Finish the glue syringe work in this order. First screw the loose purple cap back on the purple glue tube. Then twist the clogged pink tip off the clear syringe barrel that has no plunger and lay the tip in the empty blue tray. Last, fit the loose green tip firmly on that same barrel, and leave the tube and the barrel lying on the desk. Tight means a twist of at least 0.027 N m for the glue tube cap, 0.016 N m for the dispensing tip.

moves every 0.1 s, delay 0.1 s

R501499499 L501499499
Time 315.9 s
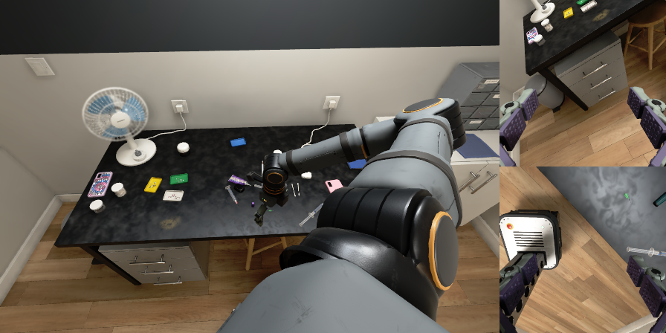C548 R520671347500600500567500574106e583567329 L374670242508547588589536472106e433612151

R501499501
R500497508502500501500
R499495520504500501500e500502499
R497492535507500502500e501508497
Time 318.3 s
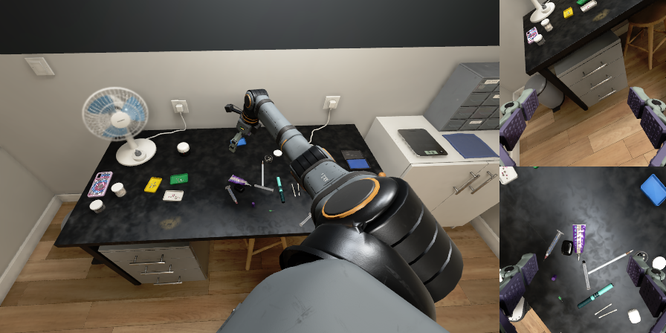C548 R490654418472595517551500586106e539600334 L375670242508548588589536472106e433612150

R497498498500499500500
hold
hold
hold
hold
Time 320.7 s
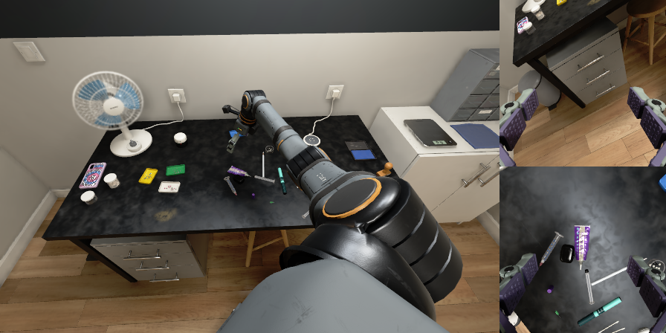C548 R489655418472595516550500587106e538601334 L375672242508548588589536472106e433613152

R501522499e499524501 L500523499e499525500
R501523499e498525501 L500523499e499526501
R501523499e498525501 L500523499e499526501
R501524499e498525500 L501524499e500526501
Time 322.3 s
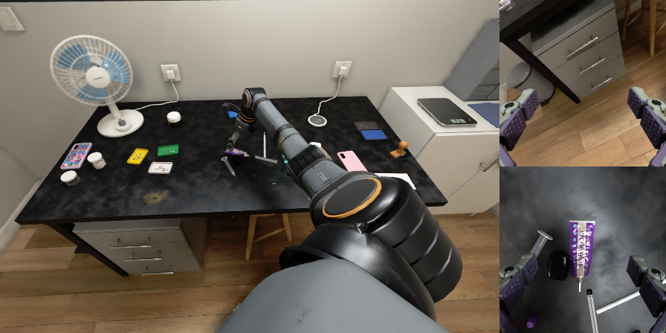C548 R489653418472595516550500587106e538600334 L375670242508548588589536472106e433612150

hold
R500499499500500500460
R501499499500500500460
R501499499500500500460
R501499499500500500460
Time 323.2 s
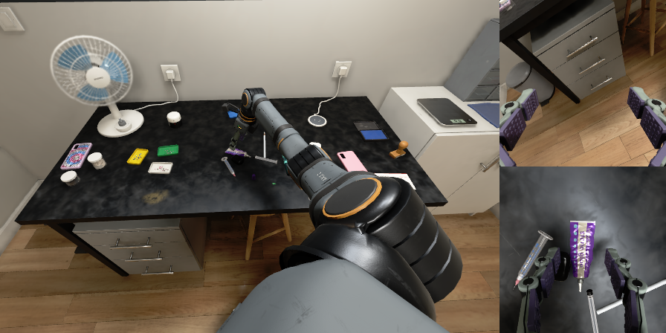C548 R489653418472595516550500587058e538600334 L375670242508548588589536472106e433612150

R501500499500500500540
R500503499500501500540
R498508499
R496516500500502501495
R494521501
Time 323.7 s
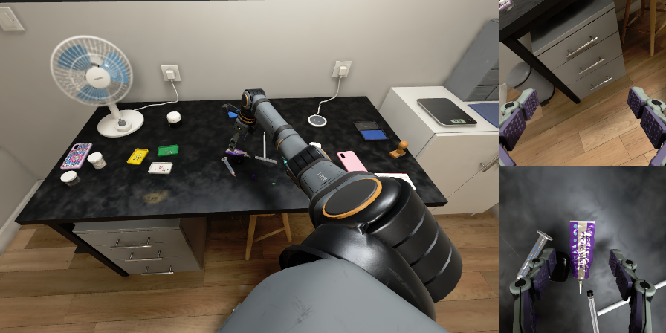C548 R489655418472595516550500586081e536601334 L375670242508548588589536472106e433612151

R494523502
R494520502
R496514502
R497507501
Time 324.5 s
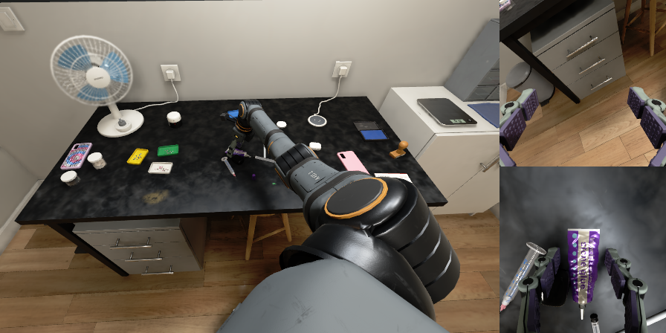C548 R486665419472594516551501586058e530600334 L375670242508548588589536472106e433612150

hold
hold
hold
hold
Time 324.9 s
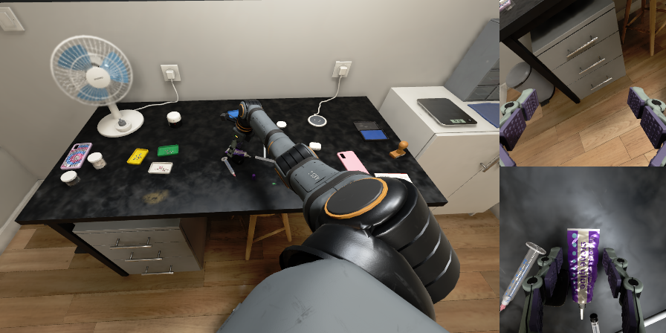C548 R486665419472595516551501586047e530600334 L374670242508548588589536472106e433612151

hold
hold
hold
R501493499 L503497505502501499500
R500486498500501500500 L505493513503502497460
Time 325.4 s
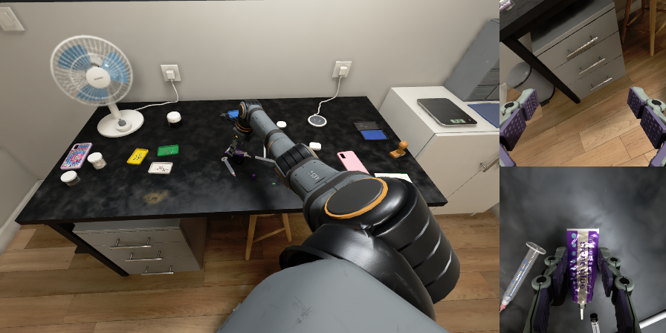C548 R486665419472595516551501586039e531600334 L375670242508547588589536472106e433612151

R495477495499502501500 L509487526506504493460
R487474488496505503500 L513481536508505490460
R473480476491510506500 L516476543510507489500
R459491464486514509500 L518473546510508489460
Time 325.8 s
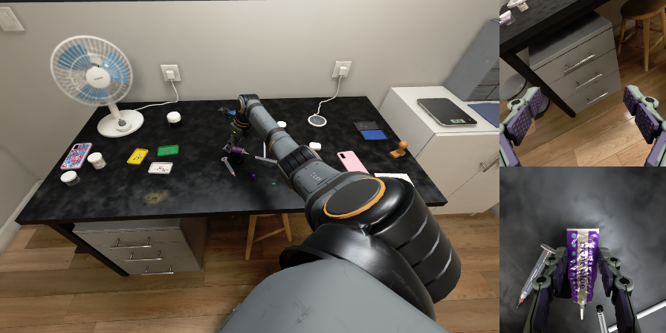C548 R482657416470594514557506582039e533601333 L379665254518538591591529470086e433617159

R448500454482518511500 L519471546510509489500
R443505448479520512500 L520470544509510489500
R442505442477522512500 L521468542509511490500
R444502439475522511500 L522466542509512490500
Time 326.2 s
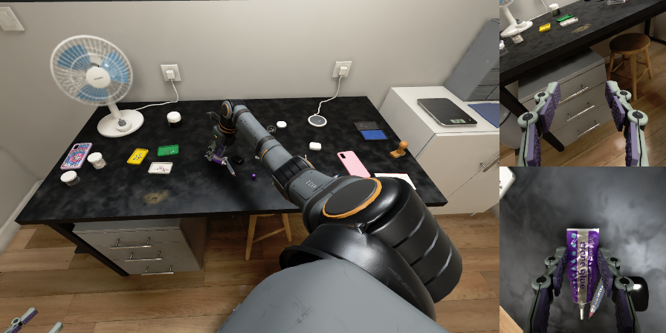C548 R463658398459591501572531562039e528607328 L386654270533524591590521462058e433623173

R447499437473521509500 L523464541508513491500
R450496436472520508500 L524463540508514492500
R452493435471520506500 L526461538507514493500
R455491433469520505500 L527460536506515493500
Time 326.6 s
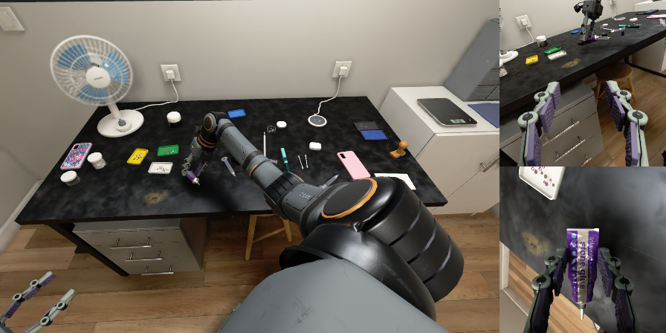C548 R444657376449584484580554528039e524613321 L394642285550510586585516449058e431625188

R458487431467519503500 L527460532505515494500
R461484429466519502500 L525463528505514495500
R464480429465518500500 L520471521504511496500
R467477429464517498500 L514479514503508497500
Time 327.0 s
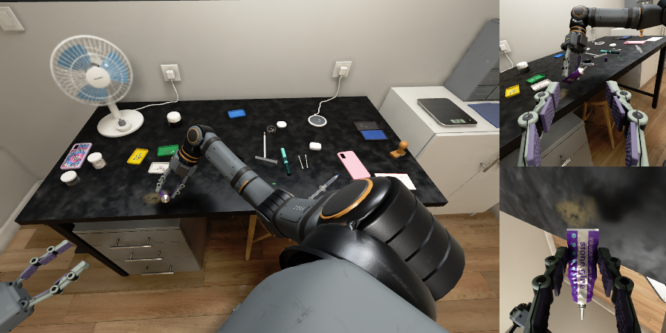C548 R431653355442575468580559490039e520617314 L402630295563502578577514438058e431624199

R470473430463515496500 L507488507
R474470430463514495500 L503494502
R478467432463513493500
R482467436464511493500
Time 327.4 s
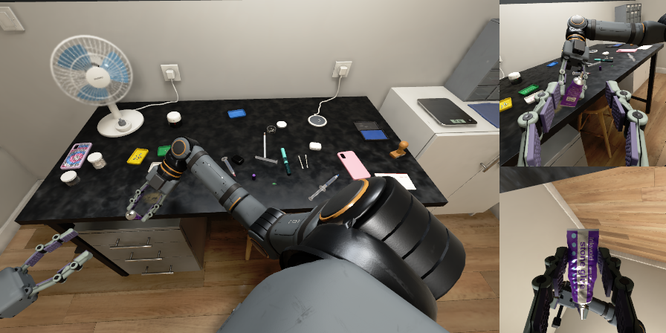C548 R421644330437560450577541452039e516622304 L405626298567500574574514434058e430623205

R487471449470508494500
R492478464478505495500
R496488481487502497500
R499494492494501499500
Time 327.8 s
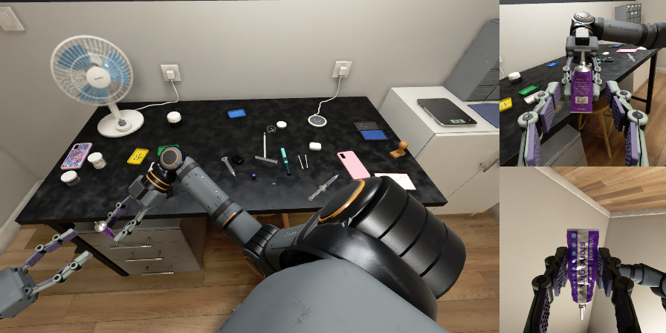C548 R416635314436546439574516434039e513625296 L405626298567500574574514434058e431624205

R500498498
hold
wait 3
L502498499
hold
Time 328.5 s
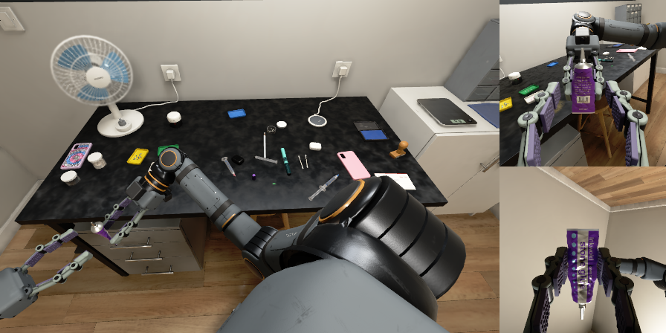C548 R416634312435544438574514434039e512625294 L405626298567500575574514434058e431624205

hold
hold
L505499504500500500494
L510499510
L517499518
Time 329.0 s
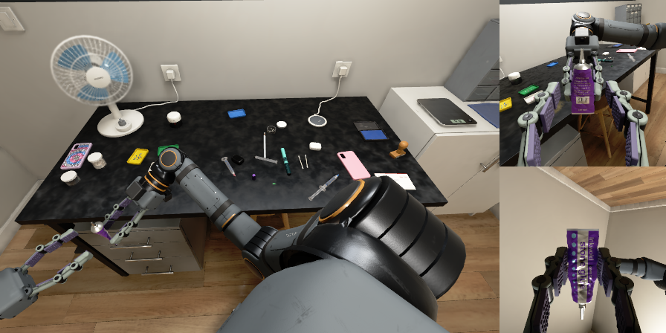C548 R416634312435544438573514434039e512625295 L405626298567500575574514434058e431624205

L521500523500500501500
L521500522
L517499517
L510499509
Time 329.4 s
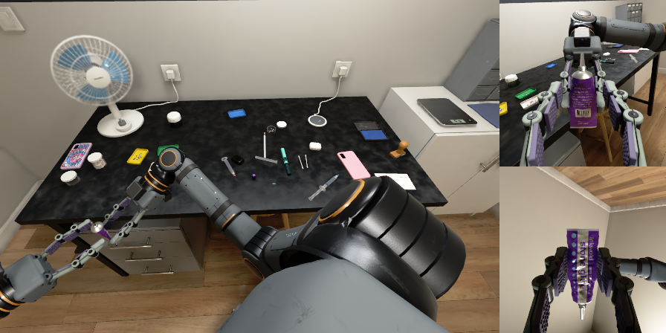C548 R416634312435544438573514434039e512625294 L412626306567500574574514434052e436625211

hold
hold
L500499499500501500477
hold
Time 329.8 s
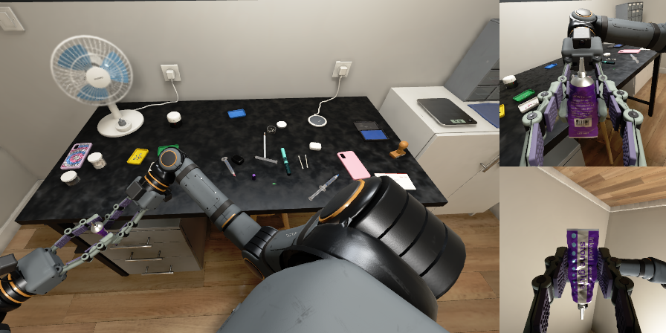C548 R416634312435544438573514434039e512625295 L414626308567500574574514434052e437625212

L501499500
hold
hold
hold
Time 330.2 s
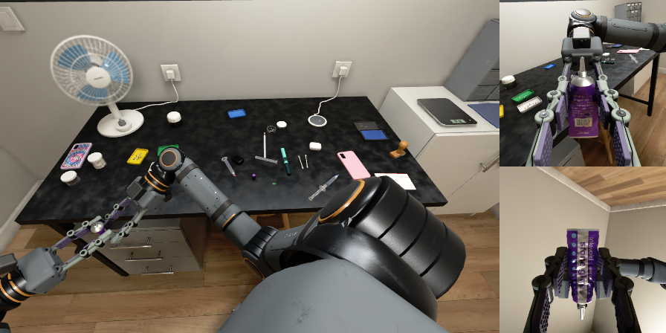C548 R416634313435544438573514434039e512625295 L414626308567500574573514433034e437624212

hold
hold
R501499499500500500519
hold
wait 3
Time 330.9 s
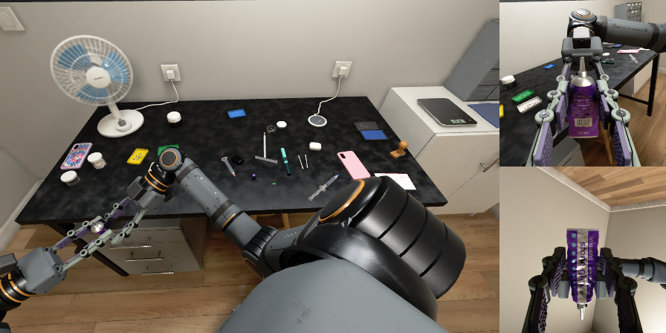C548 R416634312435544438573513434055e512625294 L414626308567500574573514433034e437624212

hold
R503497502500500500476
R508494506
R516493515503499501500
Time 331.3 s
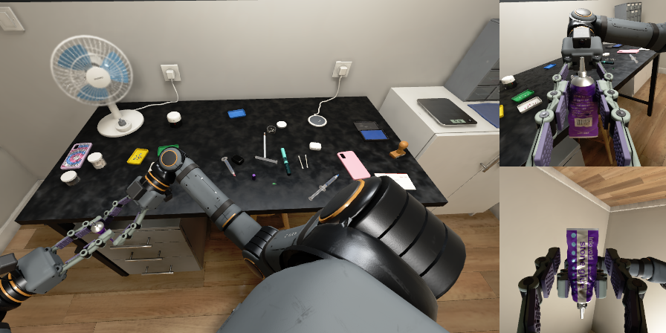C548 R417634313435544438574513434055e513625295 L414626308567500574573514433034e437624212

R526495525508497502507
R534504533516493504497 L501499500499500501500
R540516538524489506500 L500501502498500503500
R542528539531485507500 L499504506495500507500
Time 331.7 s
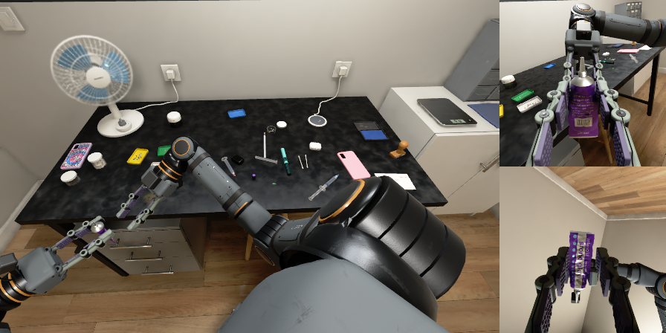C548 R428635324438551441577527442036e521624303 L414626308567502574573514433034e436624212

R544533540535481507500 L497507510492499512500
R546533541537478506500 L495508512489499515500
R549530542537475505500 L492508512488498517500
R553524543537472503500 L489508511487498518500
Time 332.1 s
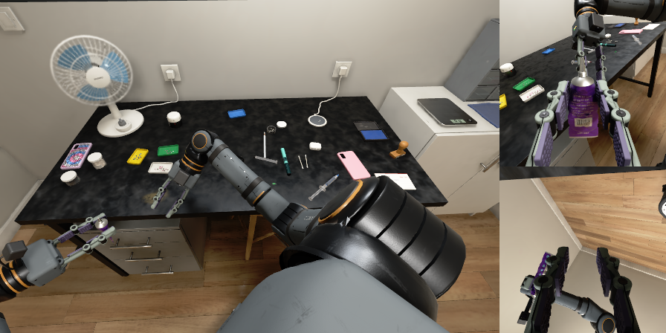C548 R441645337445568451583550475036e529623308 L412629312566518573571517432034e436623215

R556516543536469501500 L485506511487497518500
R559509543535466499500 L482505510487496518500
R560504544533464498500 L480504508487495518500
R561501543530463496500 L478501506488494518500
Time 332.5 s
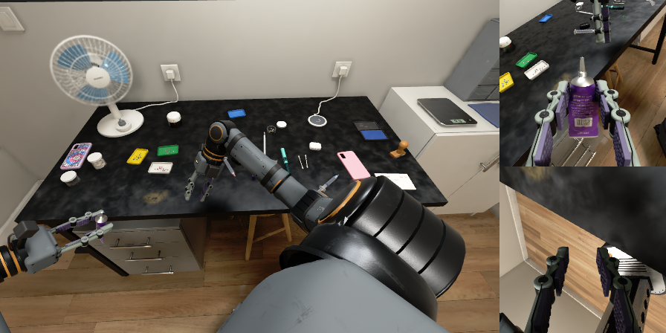C548 R464651355461587469579549537036e544617317 L406632316554546570569522431034e434619222

R562500542528462494500 L476499505488493517500
R561500540525462492500 L473496504489492517500
R560501539523461490500 L473495502489492517500
R559505537520461489500 L475494501491493515500
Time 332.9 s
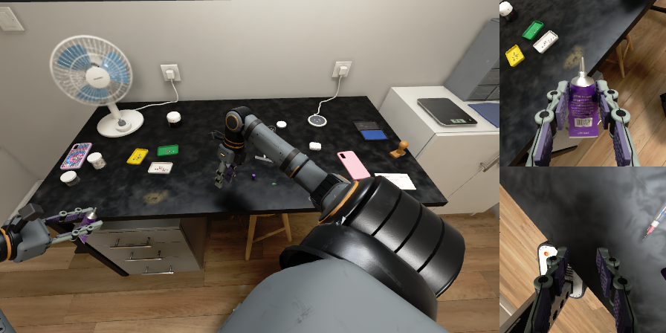C548 R485652370480597484553524581036e554610322 L396632318537566566570527434034e432616227

R557509535517462488500 L481494500493494511500
R549511530514467488500 L488495499496496507500
R537510522510475490500
R523507513507484493500
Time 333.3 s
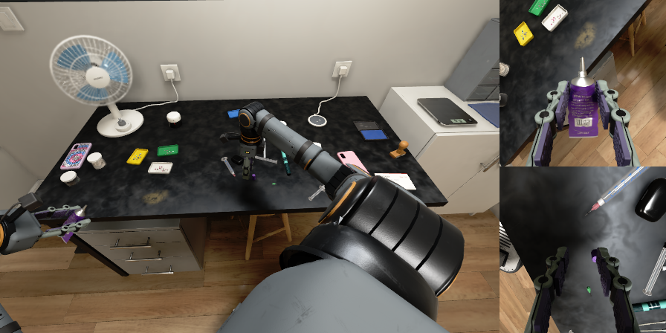C548 R503655382497600497516503599036e561605324 L391630318525574563570531436034e432615229

R511504505
hold
hold
hold
hold
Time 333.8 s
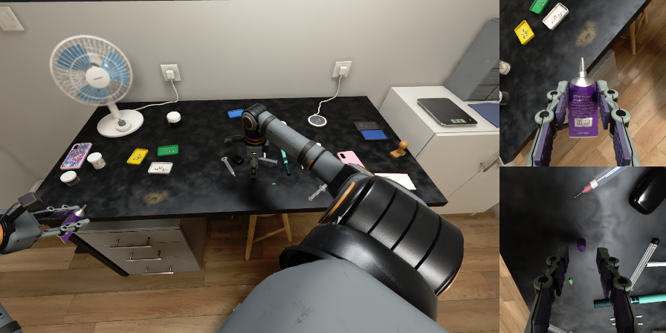C548 R506657383500600500510500600036e562605324 L391630318525573563570531436034e432615229

hold
hold
R500498498
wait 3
R500503498
R500508498
R500514498
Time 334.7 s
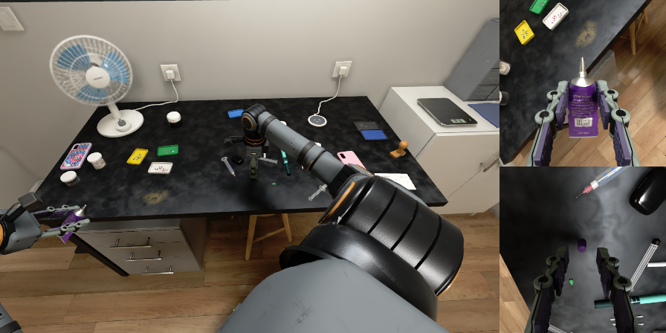C548 R506658383500600500510500600036e561606323 L391630318525573563570531436034e432615229

R500517498
R500514498
R500508498
R501502498
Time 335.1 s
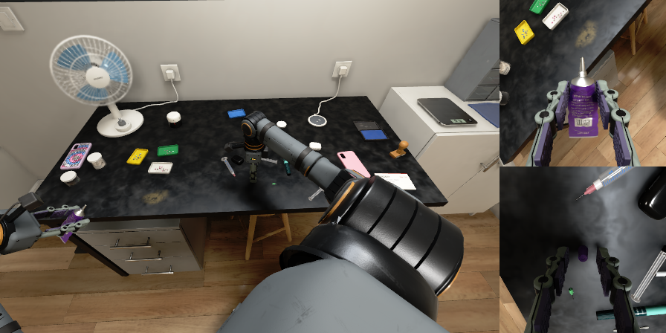C548 R506663383500600500510500600036e560608322 L391630318525573563570531436034e432615229

hold
hold
R500498499500500500472
hold
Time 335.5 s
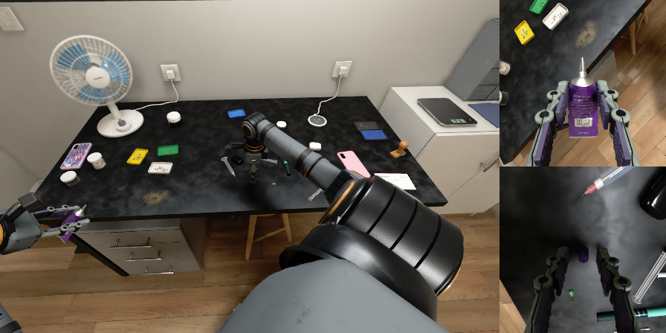C548 R506664383500600500510500600036e560608321 L391630318525573563570531436034e432615229

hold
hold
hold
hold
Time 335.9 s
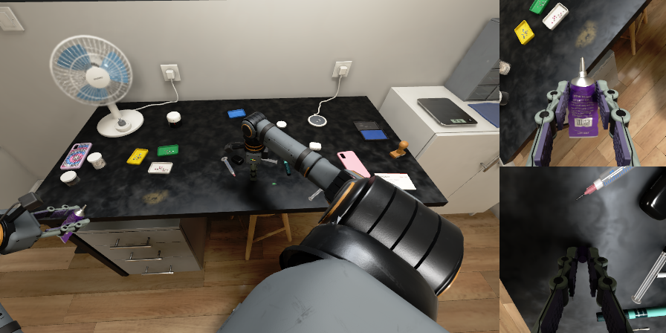C548 R506664383500600500510500600012e560608322 L391630318525573563570531436034e432615229

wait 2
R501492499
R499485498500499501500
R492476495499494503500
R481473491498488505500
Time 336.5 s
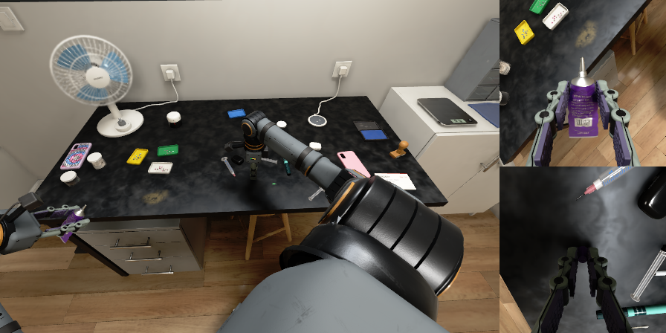C548 R505661383499600500509500600012e561606323 L391630318525573563570531436034e432615229

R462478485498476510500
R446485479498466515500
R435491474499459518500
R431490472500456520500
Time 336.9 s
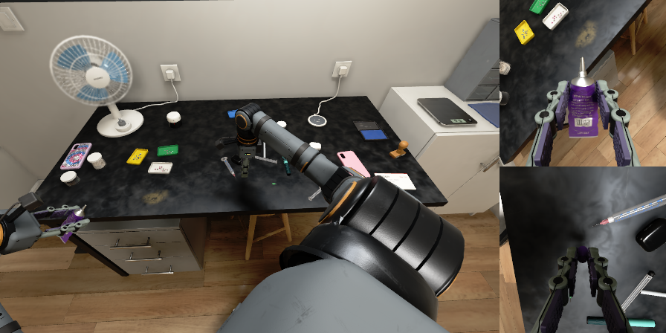C548 R494654378490599496484502599013e557608323 L391630318525574563570531436034e432615229

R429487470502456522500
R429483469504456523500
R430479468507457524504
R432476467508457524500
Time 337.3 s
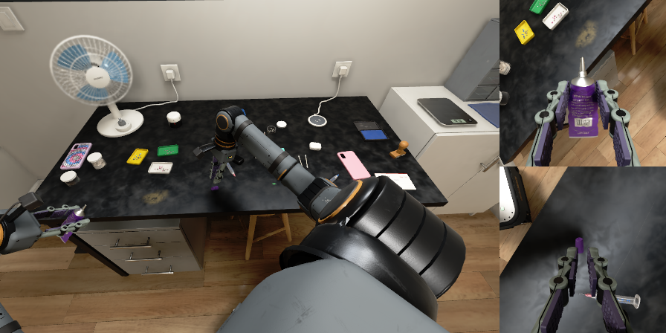C548 R466650367467593485431487571006e539616319 L391630318525573563570531436034e432615229

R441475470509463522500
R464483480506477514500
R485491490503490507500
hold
